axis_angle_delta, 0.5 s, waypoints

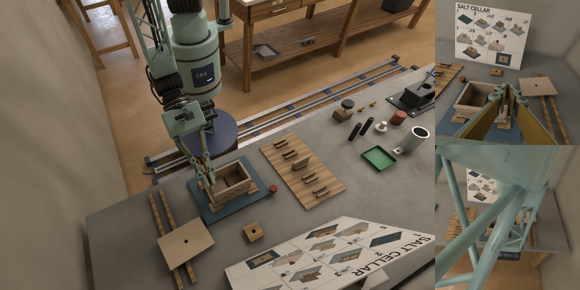R 758 -246 923, 78 0 -62, 0 -100 0, 7. Camera 1120 -336 1575, -57 21 -79, 43 90 -7

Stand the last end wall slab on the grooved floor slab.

position: 0.0 0.0 -2.6; rotation: 0.03 0.99 -0.13 0.4; gripper: 0.0
